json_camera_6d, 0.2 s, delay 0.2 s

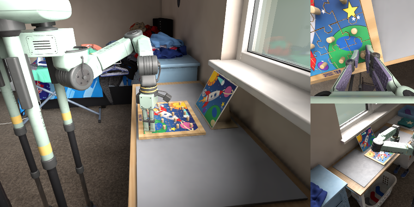R -20 89 816, 3 91 41, -23 40 -89, 16. Base. Camera 452, -3 -91 -41
{"arm": {"position": [-0.020, 0.089, 0.816], "rotation": [0.974, 0.064, -0.219, -0.226, 0.404, -0.886], "gripper": 0.016}, "base": [0.000, 0.000, 0.000]}

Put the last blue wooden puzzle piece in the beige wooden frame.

{"arm": {"position": [-0.020, 0.083, 0.813], "rotation": [0.973, 0.064, -0.220, -0.226, 0.404, -0.886], "gripper": 0.026}, "base": [0.000, 0.000, 0.000]}
